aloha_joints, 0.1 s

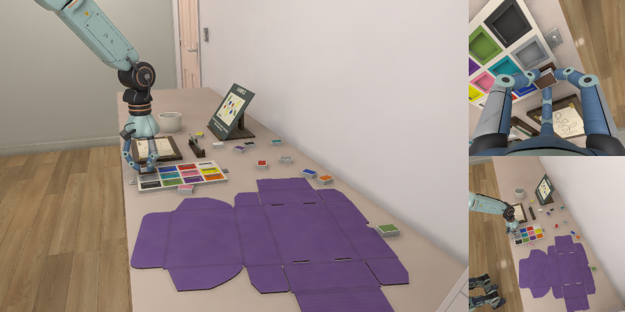R joints -9 42 90 -2 41 -90, 531 90 32, 0 0 -100, -18 98 0, 28, tips 0 -21 147, 19 11 146, -20 12 146. Torso joints 278. Base. Camera 161 -833 418, 56 75 -35, 80 -60 0
[-0.160, 0.725, 1.572, -0.032, 0.709, -1.564, 0.20, 0.000, -0.021, 0.147, 0.019, 0.011, 0.146, -0.020, 0.012, 0.146, 0.278, 0.000, 0.000, 0.000]

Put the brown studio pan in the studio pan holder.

[-0.160, 0.732, 1.572, -0.032, 0.701, -1.561, 0.09, 0.000, -0.016, 0.145, 0.016, 0.009, 0.145, -0.015, 0.009, 0.145, 0.278, 0.000, 0.000, 0.000]
